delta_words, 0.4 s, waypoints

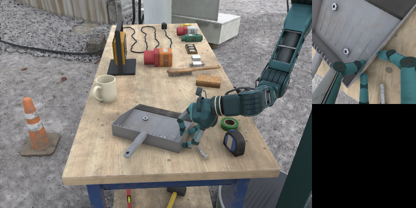R 86 567 687, -48 86 18, 80 52 -30, 37, tips 0 -2 149, 36 21 152, -32 19 153. Camera 598, -1 55 84, 100 1 0

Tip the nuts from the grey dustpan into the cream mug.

R up 23 tipaway 1 open 1t500517488i495497501m506497499
